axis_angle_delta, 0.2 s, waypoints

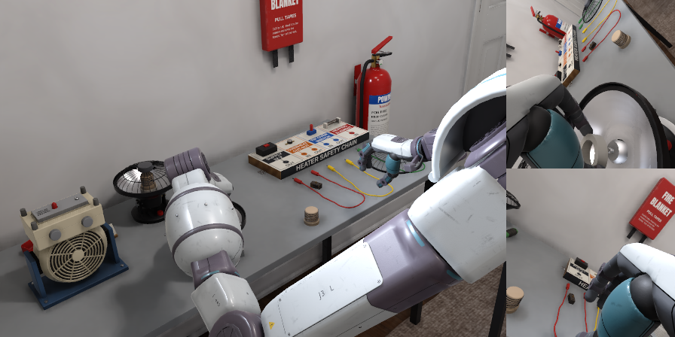R 525 -344 928, 41 -11 -90, 87 -24 43, 45, tips 22 25 153, 30 90 154, 6 91 154. L 786 54 906, 43 2 -90, -6 100 -1, 27, tips 22 -24 153, 22 -88 154, 9 -55 79. Base. Camera -63 813 1632, 59 -66 -47, -76 -64 -6

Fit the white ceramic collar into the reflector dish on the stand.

right position: 0.0 0.0 0.0; rotation: -0.36 -0.09 0.93 0.6; gripper: 4.6; thumb: 0.0 -0.1 0.0; index: 0.0 0.1 0.0
left position: -0.4 -0.4 -0.9; rotation: 0.07 0.86 0.50 0.2; gripper: 1.2; thumb: 0.1 -1.5 -0.3; index: 0.2 1.5 -0.3; middle: 0.0 0.0 0.0
base: 0.0 0.1 0.0
